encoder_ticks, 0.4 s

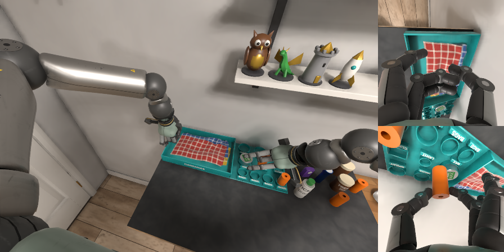R joints 82 54 -90 115 -53 -21 19, 586 -146 121, 47 33 -82, -57 82 1, 27, tips 0 -24 145, 23 79 145, 0 21 146, -23 79 145. L joints 110 44 -122 109 -61 -8 -28, 578 241 116, 31 0 -95, 95 -1 31, 0, tips 0 22 137, 23 -32 146, 0 20 110, -23 20 110. Torso joints 789. Base. Camera 134 25 650, 69 22 -69, 31 -95 0
2980,2657,1022,3357,1450,1811,2260,27,0,-24,145,23,79,145,0,21,146,-23,79,145,3301,2552,664,3294,1359,1952,1732,0,0,22,137,23,-32,146,0,20,110,-23,20,110,789,0,0,2048

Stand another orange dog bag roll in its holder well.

2959,2604,997,3373,1479,1786,2233,12,0,-16,142,23,78,145,0,9,142,-23,80,145,3301,2552,664,3294,1360,1952,1732,0,0,23,137,23,-33,146,0,20,110,-23,20,111,789,0,0,2048
